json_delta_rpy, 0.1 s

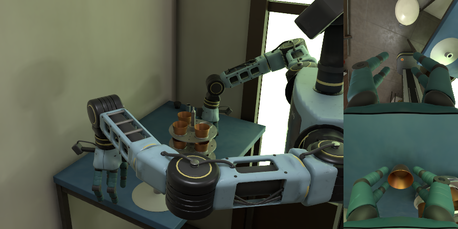R 385 -461 33, 13 6 -99, -44 90 -1, 48, tips 18 -32 131, 19 32 131, -19 32 131, -19 -33 131. L 552 149 203, 0 0 -100, 0 -100 0, 49, tips 19 33 131, 19 -32 131, -19 -32 131, -19 32 131. Base. Camera 247 927 825, 17 -88 -45, -98 -19 0

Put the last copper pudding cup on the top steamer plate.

{"right": {"position": {"x": -0.4, "y": 0.1, "z": 0.5}, "grip": 0.40, "thumb": {"thumb_x": 0.0, "thumb_y": 2.5, "thumb_z": 0.0}, "index": {"index_x": 0.0, "index_y": -5.8, "index_z": 0.5}, "middle": {"middle_x": 0.0, "middle_y": -5.2, "middle_z": 0.5}, "ring": {"ring_x": 0.0, "ring_y": 5.7, "ring_z": 0.5}}}
